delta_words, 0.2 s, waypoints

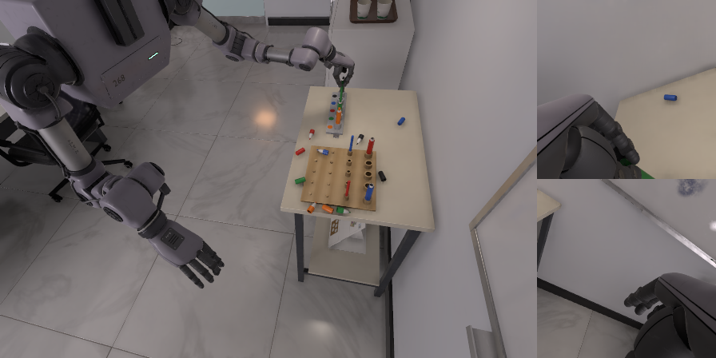R -236 641 296, 0 100 0, 88 0 -47, 96, tips 15 -12 123, 26 105 124, 5 106 125, -16 106 122, -40 102 103. L 226 656 1001, 6 100 5, -95 7 -31, 2, tips 15 -36 124, 21 -52 125, 5 -55 125, -12 -43 56, -28 -40 50. Base. Camera 849, -8 77 63, 100 10 0

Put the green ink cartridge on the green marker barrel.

R right 0 L up 7 ccw 1 open 4t500503500i500496500m500497500r500500500l500500500 B500500500
